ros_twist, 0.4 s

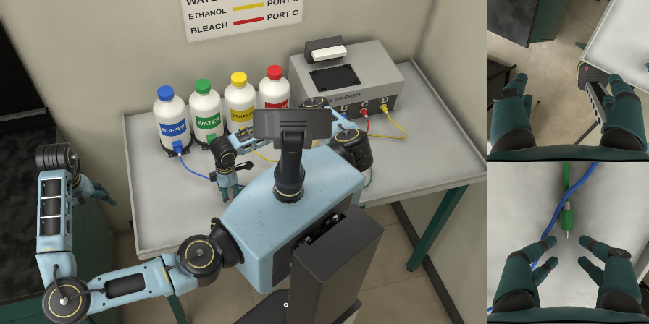R 388 -53 28, -1 0 -100, -93 35 1, 31, tips 18 -24 131, 19 24 131, -19 24 131, -19 -23 131. L 410 367 316, 0 0 -100, 0 -100 0, 112, tips 19 66 131, 19 -66 131, -19 -66 131, -19 66 131. Base. Camera -352 414 1325, 49 -36 -79, -62 -78 -4

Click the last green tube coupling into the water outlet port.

right_twist: {linear: {x: -0.018, y: -0.065, z: -0.014}, angular: {x: 0.00, y: 0.00, z: 0.00}}
right_gripper: {position: 0.031}
right_thumb: {thumb_x: 0.000, thumb_y: 0.000, thumb_z: 0.000}
right_index: {index_x: 0.000, index_y: 0.000, index_z: 0.000}
right_middle: {middle_x: 0.000, middle_y: 0.000, middle_z: 0.000}
right_ring: {ring_x: 0.000, ring_y: 0.000, ring_z: 0.000}
left_twist: {linear: {x: 0.000, y: 0.000, z: 0.000}, angular: {x: 0.00, y: 0.00, z: 0.00}}
left_gripper: {position: 0.112}
left_thumb: {thumb_x: 0.000, thumb_y: 0.000, thumb_z: 0.000}
left_index: {index_x: 0.000, index_y: 0.000, index_z: 0.000}
left_middle: {middle_x: 0.000, middle_y: 0.000, middle_z: 0.000}
left_ring: {ring_x: 0.000, ring_y: 0.000, ring_z: 0.000}
cmd_vel: {linear: {x: 0.000, y: 0.000}, angular: {z: 0.000}}
